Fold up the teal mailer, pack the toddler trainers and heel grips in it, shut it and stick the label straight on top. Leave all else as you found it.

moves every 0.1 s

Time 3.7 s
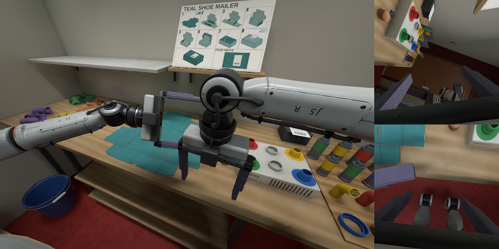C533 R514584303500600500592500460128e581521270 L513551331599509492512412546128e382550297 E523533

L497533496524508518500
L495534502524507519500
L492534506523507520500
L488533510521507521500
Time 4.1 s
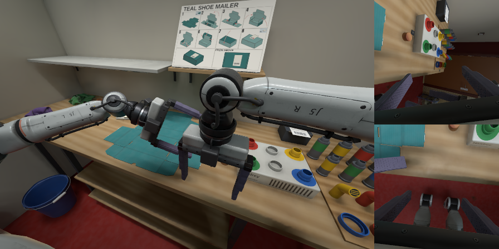C533 R514584303500600500592500460128e581521270 L510568332589544491545411506128e385549300 E523533

L485531512520506523500e509491511
L483528513520506524500e509488511
L482524513518507523500e512487513
L482519511514506523500e512486513
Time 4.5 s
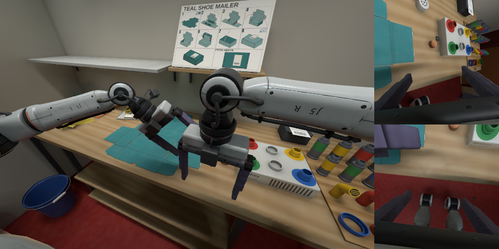C533 R514584303500600500592500460128e581520270 L503579337568574499572434477128e390544305 E523533

L481513509512505522500e514487514
L481508507510505520500e514487511
L481506506508504519500e513487510
L481503507508503518500e511484508
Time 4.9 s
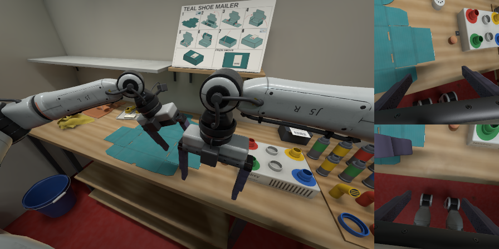C533 R514584303500600500592500460128e581521270 L494583340543590508586463464128e396538310 E523533

L481499507508502516500e512485507
L482496507507501515500e510487506
L484496506506501513500e509489505
L486495507506500511500e509488504
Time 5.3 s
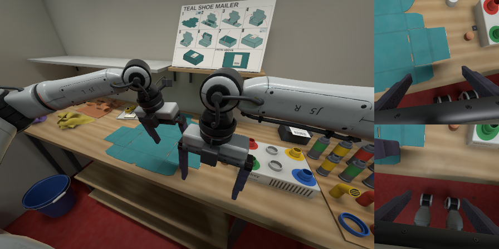C533 R514584303500600500592500460128e581521270 L487581343525595516590483460128e400532313 E523533

L486495506505500510500e506488502
L489495505504500508500
L492495504503500506500
L494497503502499504500
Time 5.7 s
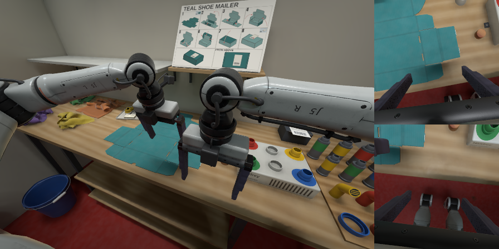C533 R514584303500600500592500460128e581521270 L482579346512597523591498460128e402528313 E523533

L496498501501499503500
hold
hold
hold
R500502500 L500502500
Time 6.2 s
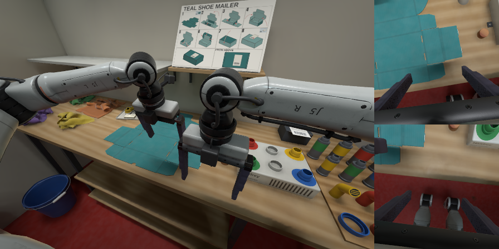C533 R514584303500600500592500460128e581521270 L481579346510597524592500460128e403528314 E523533

R500508500e500508500 L500508500e499507499
R500516500e500517500 L500516500e499516499
R500522500e500522500 L500522501e499522500
R500524500e500522500 L500524501e499523500
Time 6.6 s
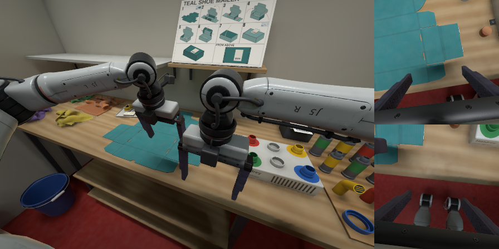C533 R514585303500600500592500460128e581521270 L481579346510597524592500460128e403528314 E523533

R500522500e500522500 L500522500e499522500
R500516500e500519500 L500517500e500519500
R500508500 L500508500e500511500
hold
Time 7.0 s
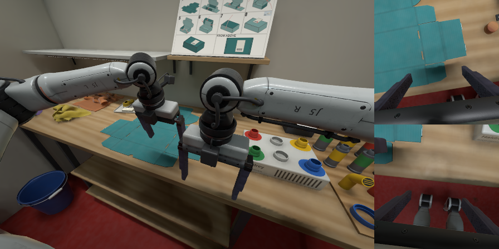C533 R514584303500600500592500460128e581521270 L481579346510597523592500460128e403528314 E523533

hold
hold
hold
hold
B500500503
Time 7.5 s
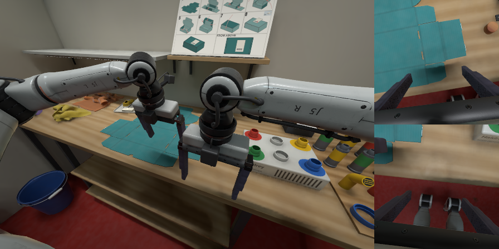C533 R514584303500600500592500460128e581521270 L481579346510597524592500460128e403528314 E523533

B500500508
B500500514
B500500521
B500500528
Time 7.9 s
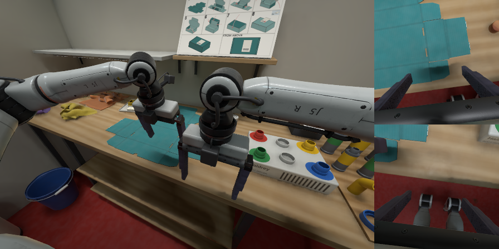C533 R514584303500600500592500460128e581521270 L481579346510597524592500460128e403528314 E523533

B500500535
R499500500 B500500541
L499500500 B500500546
B500500551
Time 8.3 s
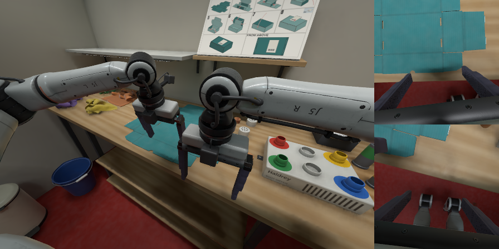C533 R514584303500600500592500460128e580521271 L481579346510597524592500460128e401528312 E523533

B500500556
B500500561
B500500566
B500500570
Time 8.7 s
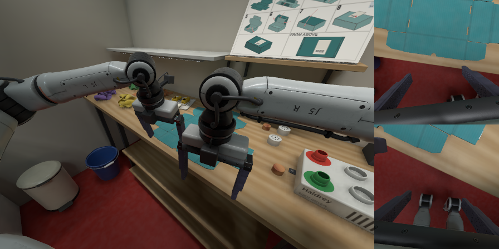C533 R514584303500600500592500460128e581521270 L481579346510597524592500460128e402528314 E523533

L499500499 B500500573
B500500576
B500500578
R499500500 B500500580
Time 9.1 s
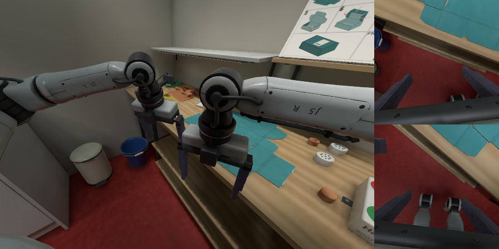C533 R514584303500600500592500460128e581521270 L481579346510597524592500460128e402528313 E523533

B500500582
B500500583
B500500583
B500500583
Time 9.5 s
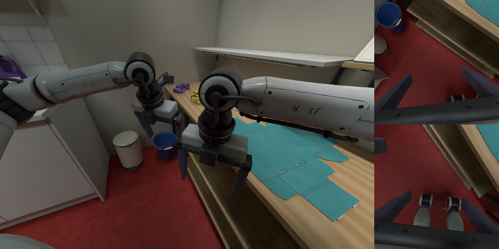C533 R514584303500600500592500460128e581521270 L481579346510597524592500460128e402528313 E523533

B500500583
B500500581
B500500579
B500500577
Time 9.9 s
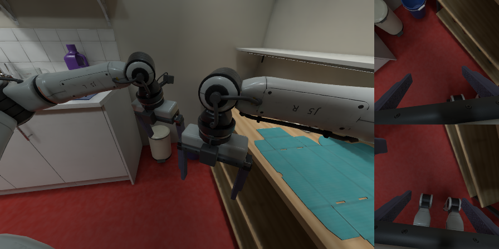C533 R514584303500600500592500460128e581521270 L481579346510597524592500460128e402528313 E523533

B500500574
B500500571
B500500567
B500500563
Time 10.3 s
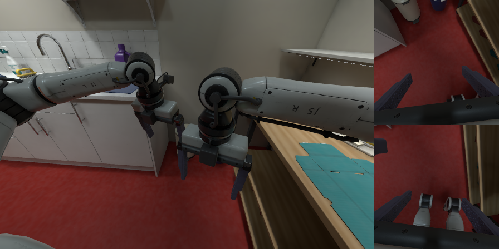C533 R514584303500600500592500460128e581521270 L481579346510597524592500460128e402528313 E523533

R501500500 B500500558
L501500500 B500500553
B500500548
B500500543
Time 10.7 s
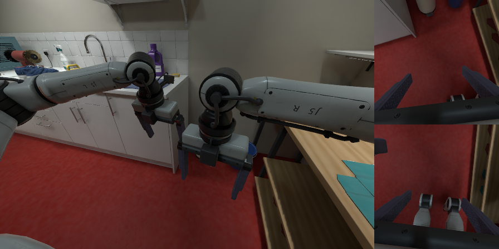C533 R514584303500600500592500460128e581521270 L481579346510597524592500460128e402528314 E523533

B500500536
B500500530
B500500524
L501500500 B500500517
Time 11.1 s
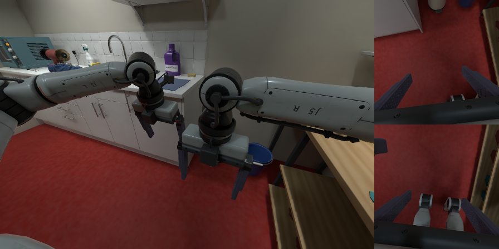C533 R514584303500600500592500460128e581521270 L481579346510597524592500460128e402528314 E523533

R501500500 B500500510
hold
B505500501
B514500500
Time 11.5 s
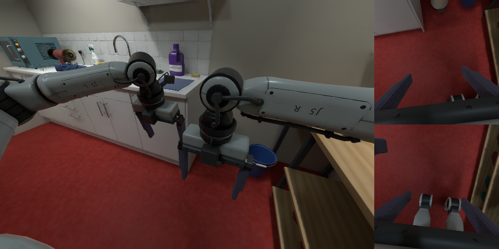C533 R514584303500600500592500460128e582521270 L481579346510597524592500460128e403528314 E523533

B525500500
L501501502 B534500500
B542500500
B550500500
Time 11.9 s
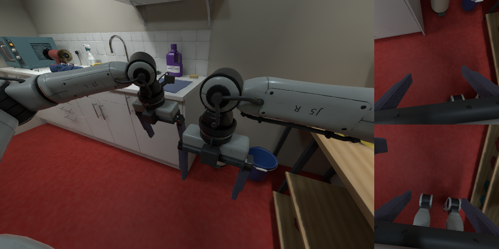C533 R514584303500600500592500460128e581521270 L482579346510597524592500460128e403528314 E523533

B557500500
B561500500
B564500501
B566500501
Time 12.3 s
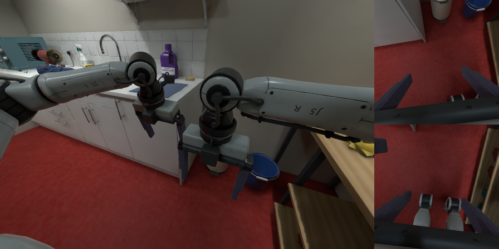C533 R514584303500600500592500460128e581521270 L482579346510597524592500460128e403528314 E523533

B567500500
B566500500
B564500500
B560500500
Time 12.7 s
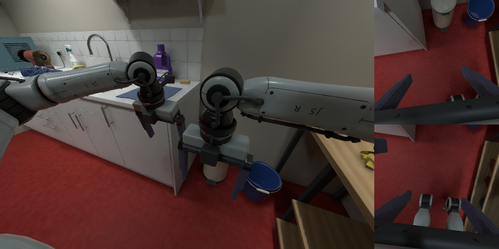C533 R514584303500600500592500460128e581521270 L482579346510597523592500460128e403528314 E523533

B554500500
B547500500
B540500500
B531500500
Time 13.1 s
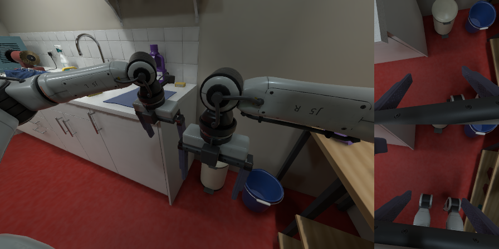C533 R514584303500600500592500460128e581521269 L482579346510597523592500460128e403528314 E523533

B522500500
B512500500
B503500499
B499500495
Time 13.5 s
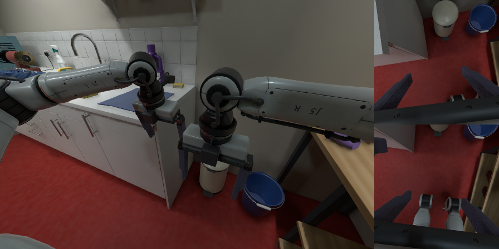C533 R514584303500600499592500460128e581521269 L481579346510597523592500460128e403528314 E523533

B499500489
B500500482
B501500476
B501500470
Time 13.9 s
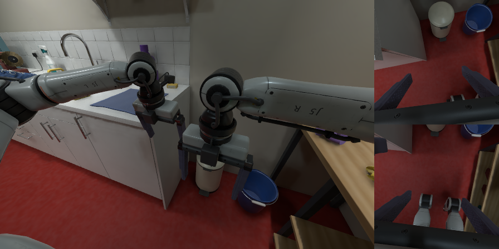C533 R514584303500600500592500460128e581521270 L482579346510597524592500460128e403528314 E523533

R501500500 L501500500 B500500464
L501500500500501500500 B500500458
B500500452
B500500447
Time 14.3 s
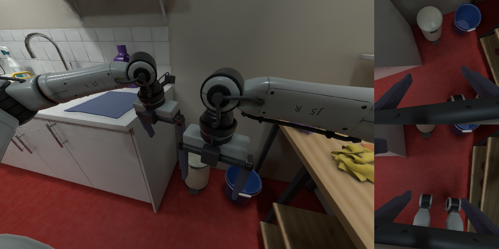C533 R515584303500600500592500460128e583521268 L482579346510597523591500459128e405528316 E523533

B500500443
B500500439
L501500500 B500500435
B500500431
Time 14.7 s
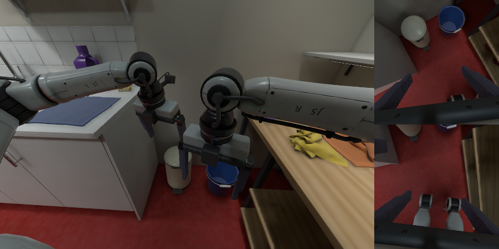C533 R515584303500600500592500460128e583521267 L482579346510597523591500459128e406528316 E523533

B501500427
B501500424
R501500500 B500500421
B499500419
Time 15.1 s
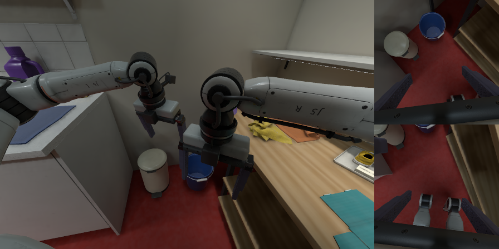C533 R515584303500600500592500460128e582521269 L482579346510597523591500459128e403528314 E523533

B500500418
B500500417
B500500417
B500500417
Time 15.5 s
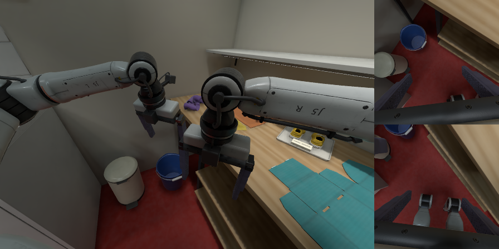C533 R515584303500600500592500460128e582521269 L482579346510597523591500459128e403528314 E523533

B500500417
B500500417
B500500418
B500500420
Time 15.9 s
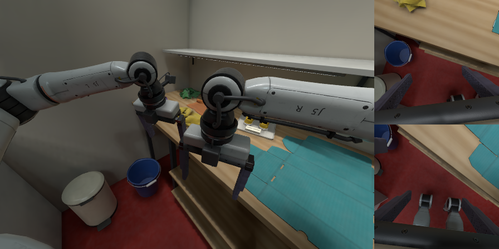C533 R515584303500600500592500460128e582521269 L482579346510597523591500459128e403528314 E523533

B500500423
B500500426
B500500429
B500500432
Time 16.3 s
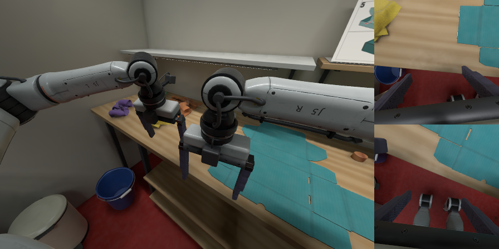C533 R515584303500600500592500460128e582521269 L482579346510597523591500460128e403528314 E523533

B500500436
B500500440
R499500500 B500500445
B500500450
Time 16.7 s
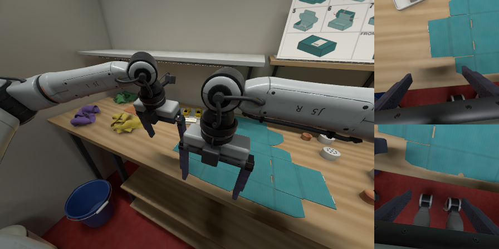C533 R515584303500600500592500460128e582521270 L482579346510597523591500460128e403528314 E523533

L499500500 B500500456
B500500461
B500500466
B500500472
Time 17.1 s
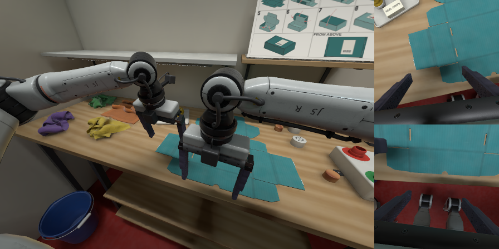C533 R515584303500600500592500460128e582521270 L482579346510597523591500460128e403528314 E523533

B500500479
L499500500 B500501485
R499500500 B500501491
L499500500
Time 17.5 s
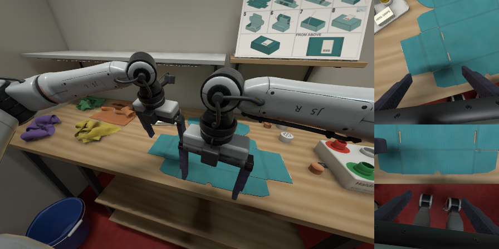C533 R514584303500600500592500460128e582521270 L482579346510597523591500460128e403528314 E523533

hold
hold
hold
E489507
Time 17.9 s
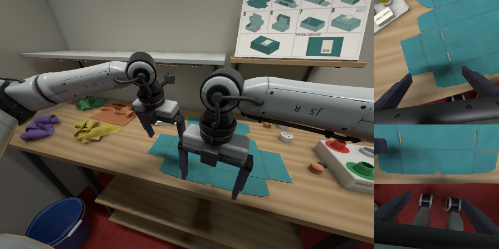C533 R514584303500600500592500460128e581521270 L481579346510597523591500460128e402528314 E523533

E466519
E445532
E439535
E455526
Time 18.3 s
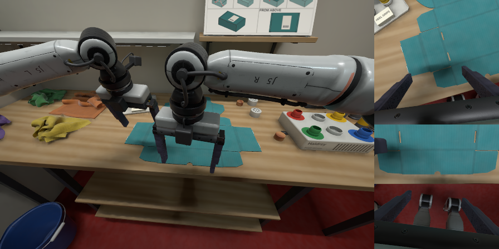C540 R498582306500600500598500480128e571518287 L457576341505597525598500480128e387525292 E511540

hold
hold
hold
hold
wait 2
